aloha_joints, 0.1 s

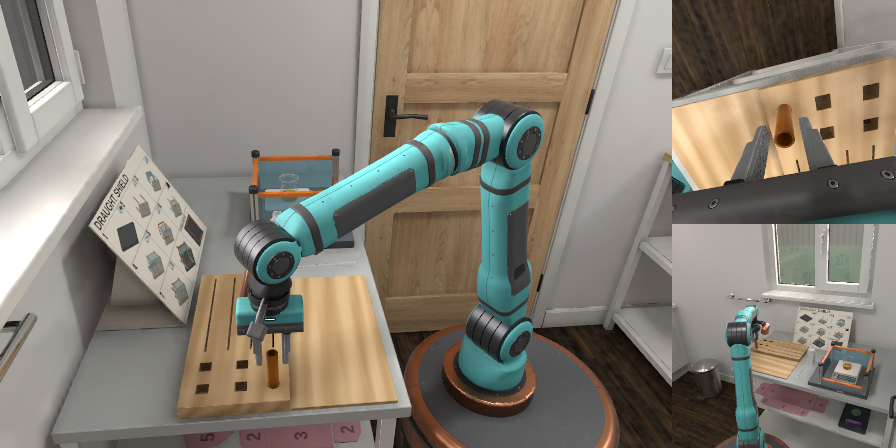R joints -53 9 95 0 75 118, 467 548 902, 0 0 -100, 90 43 0, 35. Base. Camera 154 1159 1572, 27 -82 -50, -95 -33 2
[-0.934, 0.155, 1.666, -0.003, 1.316, 2.063, 0.32, 0.000, 0.000, 0.000]

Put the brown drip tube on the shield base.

[-0.934, 0.156, 1.666, -0.003, 1.315, 2.063, 0.32, 0.000, 0.000, 0.000]
